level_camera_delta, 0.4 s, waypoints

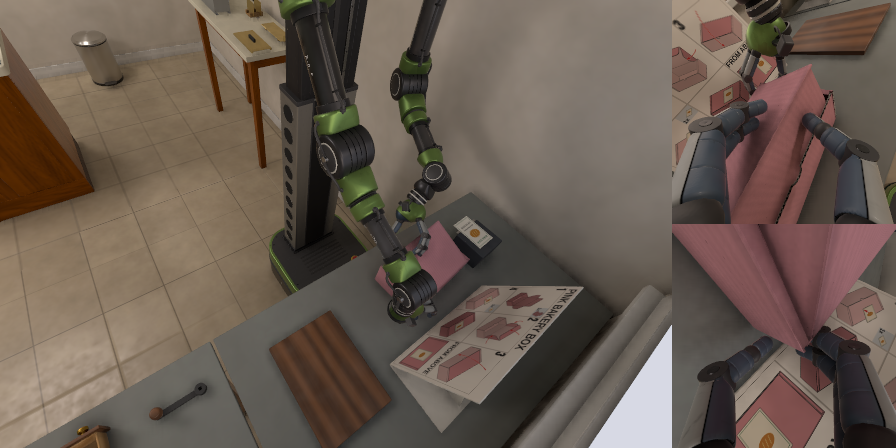R 340 834 323, 64 75 18, 72 -67 20, 24, tips 0 -21 145, 12 20 147, -12 20 146. L 299 757 489, -8 45 -89, -81 49 32, 43, tips 0 29 145, 12 -26 146, -12 -35 148. Base. Camera 887, 9 80 60, 99 -11 0

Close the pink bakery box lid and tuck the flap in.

R500500499t500500500i500499500m500500500 L494516504508491522480t500497499i500503500m500509498 B500500500
